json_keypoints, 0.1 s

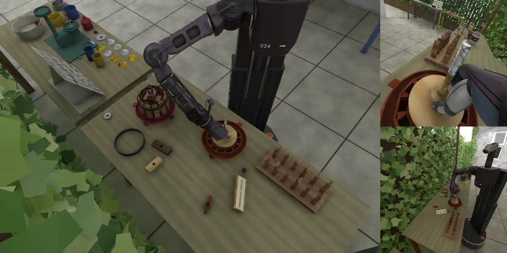R 319 -168 111, -30 24 -92, 64 77 -1, 18, tips 12 18 104, 12 60 105, 5 38 52, -9 35 47, -18 35 43. Base. Camera 916 -206 1082, -54 -10 -83, -9 99 -7
{"arm": {"points": [355.3, -196.6, 221.5, 307.1, -182.4, 110.8, 331.7, -152.9, 110.6], "thumb": [12.2, 17.9, 104.2], "index": [12.3, 60.2, 105.1], "middle": [5.4, 37.6, 52.4], "ring": [-8.8, 35.1, 46.8], "little": [-18.3, 35.2, 42.7]}, "base": [0.0, 0.0, 0.000]}

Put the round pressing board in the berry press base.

{"arm": {"points": [354.9, -197.1, 210.2, 312.2, -177.1, 99.3, 326.9, -159.5, 99.2], "thumb": [13.6, 34.6, 100.3], "index": [14.5, 44.5, 101.2], "ring": [-9.0, 35.3, 46.6], "little": [-17.9, 35.2, 42.6]}, "base": [-0.1, 0.0, 0.000]}
